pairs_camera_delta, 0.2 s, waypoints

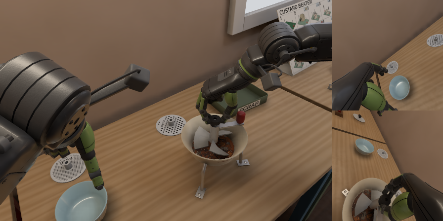R 126 19 588, 6 77 64, -98 -9 20, 20, tips 16 29 124, 24 65 126, 5 64 126, -10 42 56, -22 42 51. L -140 84 405, 8 78 62, 55 49 -68, 96, tips 15 12 123, 23 -106 124, 6 -106 125, -10 -40 66, -21 -39 60. Base. Camera 590, -7 -78 -62

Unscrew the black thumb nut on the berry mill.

R: position x=+1 y=+0 z=+1 rotation rx=+0.2 ry=+4.6 rz=+3.1 grip=+1 thumb thumb_x=+0 thumb_y=-2 thumb_z=+0 index index_x=+0 index_y=+2 index_z=+0 middle middle_x=+0 middle_y=+2 middle_z=+0 ring ring_x=+0 ring_y=-1 ring_z=+1 little little_x=+1 little_y=+0 little_z=+0 | L: position x=+0 y=+0 z=+0 rotation rx=+0.0 ry=+0.0 rz=+0.0 thumb thumb_x=+0 thumb_y=+0 thumb_z=+0 index index_x=+0 index_y=+0 index_z=+0 middle middle_x=+0 middle_y=+0 middle_z=+0 ring ring_x=+0 ring_y=+0 ring_z=+0 little little_x=+0 little_y=+0 little_z=+0 | base forward=+0 left=+0 turn_left=+0.0
